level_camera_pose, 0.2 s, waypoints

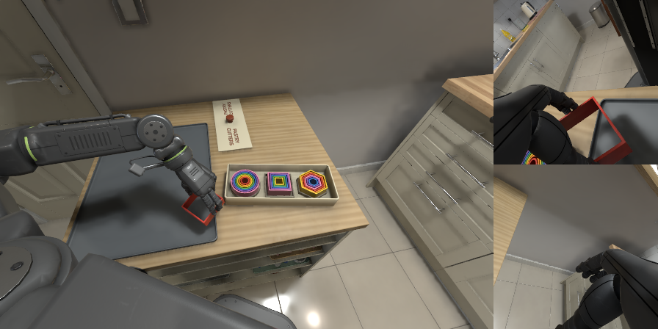R 409 208 224, 0 100 0, 32 0 95, 81, tips 13 -10 103, 18 89 104, 3 90 105, -11 90 102, -24 88 86. L -113 448 248, 0 100 0, -83 0 56, 71, tips 12 1 105, 20 -83 106, 5 -83 106, -8 -33 51, -17 -33 46. Base. Head 18 51. Camera 529, 0 77 63, 100 0 0
R602552306500600500532500595081t500500500i500500500m500500500r500500500l500500500 L472612312500600500417500556071t500500500i500500500m500500500r500500500l500500500 B500500500 E500500

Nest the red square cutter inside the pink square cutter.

L498608324500600500404500529057t500485501i500507501m500507501r499499497l500499498 E498499
